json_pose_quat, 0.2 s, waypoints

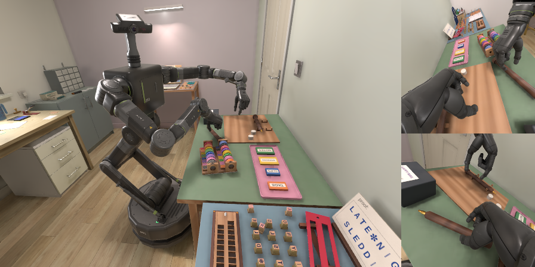R 398 137 56, -16 20 -97, 80 60 -1, 21, tips 15 21 125, 15 72 125, 6 43 75, -10 40 66, -21 39 60. L 510 289 122, -21 -14 -97, -56 83 0, 34, tips 15 -13 124, 15 -81 126, 6 -44 74, -9 -40 66, -22 -39 59. Base. Camera 699 -814 547, -34 82 -46, 93 35 -6
{"right": {"position": [0.398, 0.137, 0.056], "rotation": [0.117, -0.441, -0.888, -0.054], "gripper": 0.021, "thumb": [0.015, 0.021, 0.125], "index": [0.015, 0.072, 0.125], "middle": [0.006, 0.043, 0.075], "ring": [-0.010, 0.040, 0.066], "little": [-0.021, 0.039, 0.060]}, "left": {"position": [0.510, 0.289, 0.122], "rotation": [0.121, 0.289, -0.949, 0.038], "gripper": 0.034, "thumb": [0.015, -0.013, 0.124], "index": [0.015, -0.081, 0.126], "middle": [0.006, -0.044, 0.074], "ring": [-0.009, -0.040, 0.066], "little": [-0.022, -0.039, 0.059]}, "base": [0.000, 0.000, 0.000]}

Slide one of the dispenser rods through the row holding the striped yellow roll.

{"right": {"position": [0.399, 0.144, 0.029], "rotation": [0.117, -0.437, -0.890, -0.058], "thumb": [0.014, 0.022, 0.125], "index": [0.016, 0.071, 0.125]}, "left": {"rotation": [0.115, 0.291, -0.949, 0.037], "ring": [-0.010, -0.040, 0.066], "little": [-0.021, -0.039, 0.059]}}
